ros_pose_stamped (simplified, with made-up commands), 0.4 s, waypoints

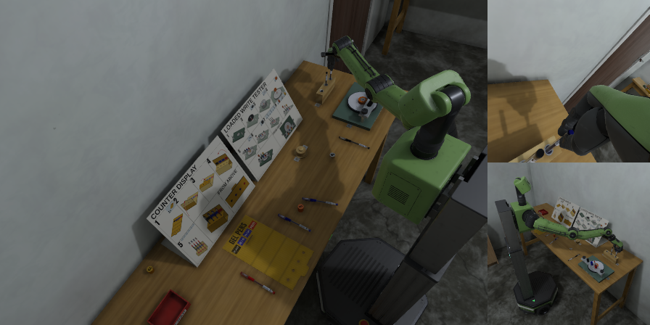R 682 -534 140, 0 0 -100, 70 -72 1, 0, tips 15 38 125, 24 51 126, 7 55 126, -10 40 61. Base. Camera -62 694 1294, 47 -37 -80, -72 -68 -11
pose: {position: {x: 0.6822, y: -0.5339, z: 0.1401}, orientation: {x: 0.927, y: 0.376, z: 0.001, w: 0.003}}
gripper: {position: 0.0000}
thumb: {thumb_x: 0.0150, thumb_y: 0.0383, thumb_z: 0.1246}
index: {index_x: 0.0242, index_y: 0.0508, index_z: 0.1259}
middle: {middle_x: 0.0068, middle_y: 0.0547, middle_z: 0.1256}
ring: {ring_x: -0.0097, ring_y: 0.0403, ring_z: 0.0611}
base: {forward: 0.0000, left: 0.0000, turn_left: 0.000}

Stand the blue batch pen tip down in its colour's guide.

pose: {position: {x: 0.6830, y: -0.5347, z: 0.2368}, orientation: {x: 0.921, y: 0.389, z: 0.001, w: 0.000}}
thumb: {thumb_x: 0.0150, thumb_y: 0.0450, thumb_z: 0.1227}
index: {index_x: 0.0234, index_y: 0.0476, index_z: 0.1240}
middle: {middle_x: 0.0064, middle_y: 0.0505, middle_z: 0.1237}
ring: {ring_x: -0.0098, ring_y: 0.0403, ring_z: 0.0610}
